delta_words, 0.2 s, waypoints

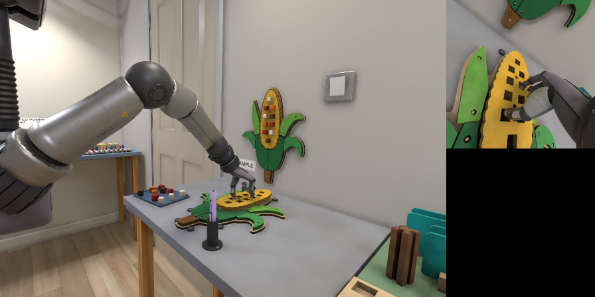R 72 255 718, -1 100 4, 97 0 24, 31, tips 12 9 105, 14 68 106, 5 38 52, -8 36 47. Base. Camera 286, 0 13 99, 100 -2 0

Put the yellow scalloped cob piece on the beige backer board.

R down 6 tipaway 1 close 15t501516498i501483498m500500500r500500500
